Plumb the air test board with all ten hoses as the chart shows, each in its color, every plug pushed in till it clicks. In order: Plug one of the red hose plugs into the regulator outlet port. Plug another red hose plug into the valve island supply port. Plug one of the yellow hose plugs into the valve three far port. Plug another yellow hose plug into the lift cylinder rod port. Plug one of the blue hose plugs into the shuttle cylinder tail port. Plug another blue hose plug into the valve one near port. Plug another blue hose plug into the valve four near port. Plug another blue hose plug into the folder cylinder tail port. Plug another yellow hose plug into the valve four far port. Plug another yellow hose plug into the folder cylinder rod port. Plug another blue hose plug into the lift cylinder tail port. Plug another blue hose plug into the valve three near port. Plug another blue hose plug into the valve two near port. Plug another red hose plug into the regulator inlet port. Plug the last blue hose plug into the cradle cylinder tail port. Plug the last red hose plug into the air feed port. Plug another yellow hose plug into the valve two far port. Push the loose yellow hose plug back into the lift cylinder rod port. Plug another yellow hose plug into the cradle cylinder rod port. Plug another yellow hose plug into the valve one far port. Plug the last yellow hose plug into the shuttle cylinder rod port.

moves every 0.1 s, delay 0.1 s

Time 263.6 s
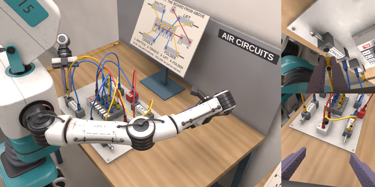C539 R539709453448577537558500582110e506664399 L412731529511573433599500516015e332665578

L499507500
L499508500
L500505501
L501503501
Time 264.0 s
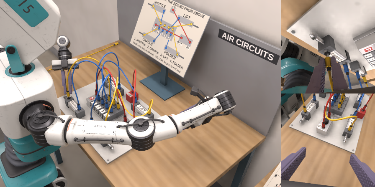C539 R539709453448577537558500582110e506664399 L412734529511574433599500516015e332666578

hold
hold
L501508501
L501513500502500500500
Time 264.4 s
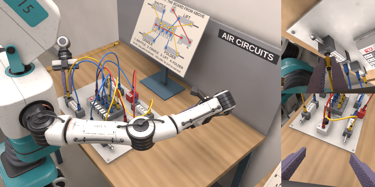C539 R539709453448577537558500582110e506664399 L412734529510573433599500515015e332666578

L501514500503500500500
L501516500504500500500
L501513500
L501512501
